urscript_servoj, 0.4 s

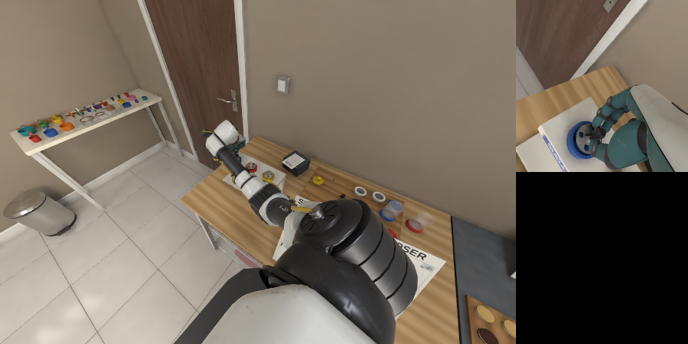R joints 34 21 70 -10 -80 49, 563 -483 193, 1 0 -100, 54 -84 1, 17, tips 15 32 124, 23 64 125, 6 63 125, -10 41 62, -21 40 56. Torso joints 455. Base. Head -49 47. Camera 44 -65 757, 45 -51 -73, -75 -66 0
servoj([0.5990, 0.3639, 1.2215, -0.1808, -1.3970, 0.8484])
rq_move(210)
set_thumb([0.015, 0.032, 0.124])
set_index([0.023, 0.064, 0.125])
set_middle([0.006, 0.063, 0.125])
set_ring([-0.010, 0.041, 0.062])
set_little([-0.021, 0.040, 0.056])
set_torso([0.455])
set_base([0.000, 0.000, 0.0000])
set_head([-0.8541, 0.8175])

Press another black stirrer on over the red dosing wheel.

servoj([0.6043, 0.3650, 1.2222, -0.1804, -1.4023, 0.8454])
rq_move(195)
set_thumb([0.015, 0.028, 0.124])
set_index([0.023, 0.066, 0.125])
set_middle([0.006, 0.066, 0.125])
set_ring([-0.011, 0.041, 0.065])
set_little([-0.021, 0.040, 0.059])
set_base([0.000, 0.000, 0.0004])
